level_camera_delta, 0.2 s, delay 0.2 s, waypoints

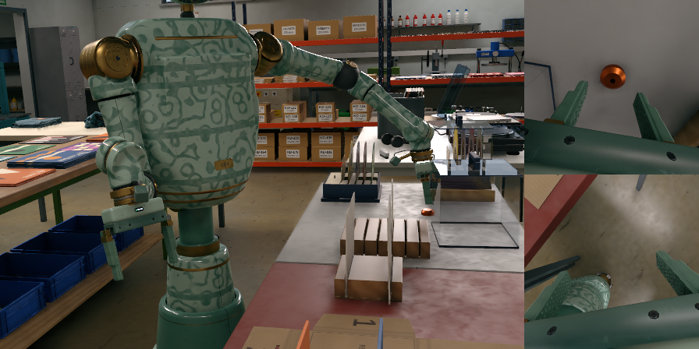R -237 393 1062, 20 96 -22, -75 0 -67, 110. L 495 470 1770, 15 99 -4, 23 0 97, 60. Base. Camera 524, -1 21 98, 100 4 0

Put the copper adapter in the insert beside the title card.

R501500500501500500500 L497527501500500500500 B500500500
